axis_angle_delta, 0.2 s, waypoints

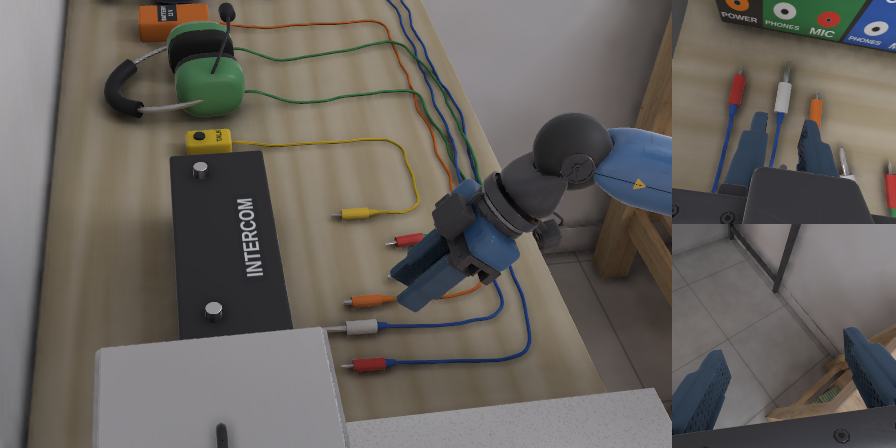R 468 -7 127, 61 43 -67, 76 -54 35, 94. L 215 674 67, 6 64 -77, 100 -9 0, 28. Base. Camera -428 942 772, 71 -20 -67, -23 -97 4

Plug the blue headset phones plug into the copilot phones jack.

right position: 0.0 0.0 0.0
left position: 0.1 0.7 -0.8; rotation: -0.34 0.94 0.00 0.5
base: 0.0 0.0 0.0
